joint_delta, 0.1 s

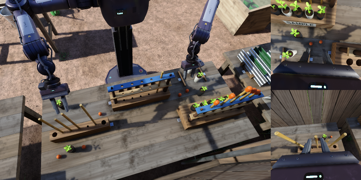R joints 118 82 -120 101 -44 -11 -74, 604 -433 1090, 71 0 -71, 0 -100 0, 31. L joints 102 69 -125 110 -50 -17 -54, 489 328 921, 34 0 -94, 1 -100 0, 41. Torso joints 790. Base. Camera 943 -172 1780, -46 13 -88, 26 97 1

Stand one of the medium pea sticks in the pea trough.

R460456489454552508503500 B500500500
